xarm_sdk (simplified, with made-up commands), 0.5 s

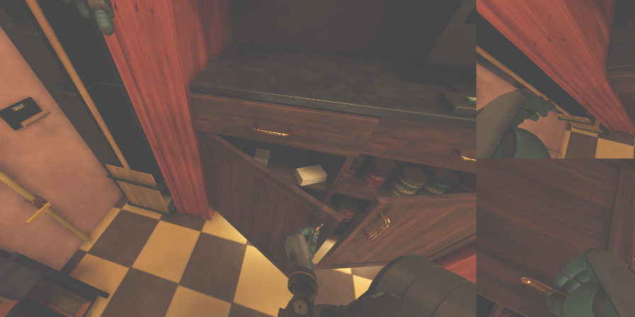R 238 -340 139, 10 -93 -34, 99 11 -1, 0, tips 15 48 122, 22 55 124, 4 50 123, -13 52 122, -28 53 108. L 512 -16 665, 0 0 -100, -100 0 0, 96, tips 15 12 123, 21 -106 124, 4 -106 125, -13 -107 122, -28 -104 102. Camera 125 -38 718, 63 -31 -71, -44 -90 0
right.set_servo_cartesian([238.3, -339.9, 138.7, -179.0, 70.0, 97.4])
right.set_gripper_position(0)
right.move_thumb(15.3, 47.6, 122.0)
right.move_index(22.1, 54.7, 124.1)
right.move_middle(3.7, 49.7, 123.1)
right.move_ring(-12.5, 52.1, 122.0)
right.move_little(-27.6, 52.7, 108.3)
left.set_servo_cartesian([512.4, -16.5, 665.1, 179.9, 0.1, -89.9])
left.set_gripper_position(850)
left.move_thumb(15.0, 12.0, 123.1)
left.move_index(21.1, -105.6, 124.2)
left.move_middle(4.0, -106.2, 125.3)
left.move_ring(-12.5, -106.9, 121.5)
left.move_little(-28.2, -104.4, 102.2)

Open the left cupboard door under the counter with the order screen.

right.set_servo_cartesian([219.1, -217.6, 139.6, -180.1, 69.7, 99.9])
right.set_gripper_position(3)
right.move_thumb(19.3, 72.4, 108.2)
right.move_index(20.4, 42.7, 119.0)
right.move_middle(4.1, 46.1, 121.3)
right.move_ring(-12.5, 51.3, 122.0)
right.move_little(-27.6, 52.4, 108.1)
left.set_servo_cartesian([512.5, -16.9, 664.7, 179.9, 0.1, -89.9])
